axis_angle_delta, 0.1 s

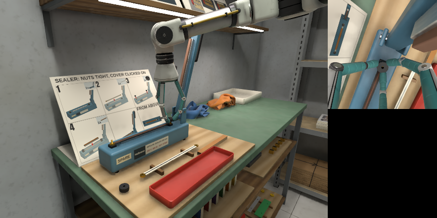R 639 -335 105, -1 -11 -99, -98 20 -1, 18, tips 0 -15 199, 14 7 199, -12 9 199. Camera 198 204 342, 63 -73 -28, -76 -65 0

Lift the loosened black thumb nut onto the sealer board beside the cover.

position: 0.0 0.0 1.1; rotation: -0.48 0.07 0.87 1.4; gripper: 0.3; thumb: 0.0 1.0 -0.3; index: -1.2 -0.7 -0.5; middle: 0.9 -0.9 -0.4
